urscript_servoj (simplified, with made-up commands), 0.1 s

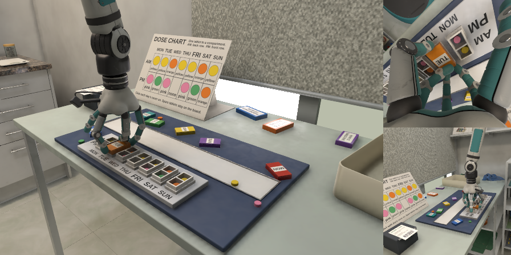R joints -21 49 117 2 13 12, 462 161 52, 1 1 -100, 99 13 1, 49, tips 0 -54 147, 111 -36 130, 12 17 147, -14 17 146, 6 2 134. Torso joints 896. Base. Camera 151 -470 383, 61 69 -40, 75 -66 -1
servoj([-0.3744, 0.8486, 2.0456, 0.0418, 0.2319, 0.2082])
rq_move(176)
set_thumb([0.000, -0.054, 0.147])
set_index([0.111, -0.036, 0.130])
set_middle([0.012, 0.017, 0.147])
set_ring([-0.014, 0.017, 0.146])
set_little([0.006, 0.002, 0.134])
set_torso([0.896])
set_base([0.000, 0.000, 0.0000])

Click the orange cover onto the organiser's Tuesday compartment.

servoj([-0.3742, 0.8796, 2.0321, 0.0456, 0.2141, 0.2039])
rq_move(201)
set_thumb([0.000, -0.048, 0.146])
set_index([0.111, -0.036, 0.129])
set_middle([0.013, 0.015, 0.146])
set_ring([-0.013, 0.016, 0.146])
set_base([0.000, 0.000, 0.0002])
